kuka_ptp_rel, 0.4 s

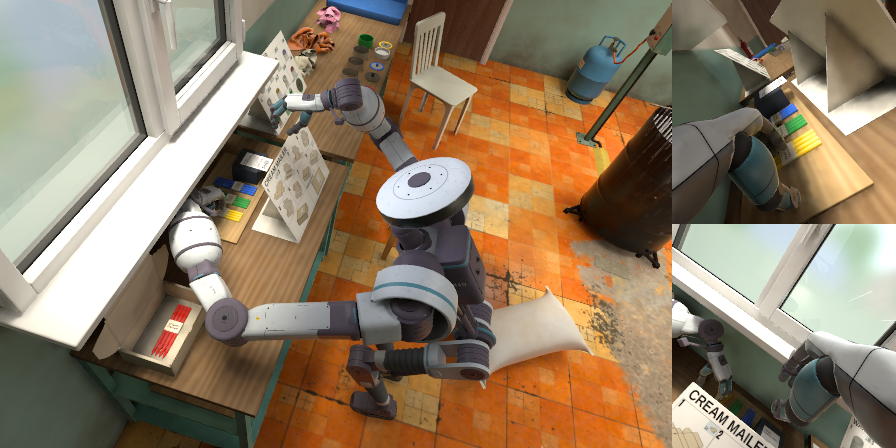R joints 91 61 -11 133 63 -91 38, 642 -299 395, 41 7 -91, 89 16 42, 31, tips 22 32 153, 30 84 155, 6 84 155. L joints 111 20 -72 74 100 -67 -42, 828 -109 62, -2 -7 -100, -1 100 -7, 66, tips 21 -14 153, 30 -101 155, 6 -101 155. Torso joints 271. Base. Camera 270 814 1328, 7 -64 -77, -95 -27 13

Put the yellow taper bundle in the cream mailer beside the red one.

R: PTP_REL {A1 0.15, A2 -0.09, A3 -0.14, A4 0.00, A5 -0.07, A6 -0.09, A7 0.03}
R: GRIP(30.9)
L: PTP_REL {A1 1.03, A2 -3.48, A3 -0.98, A4 -2.76, A5 -2.01, A6 -0.86, A7 2.18}
L: GRIP(66.9)
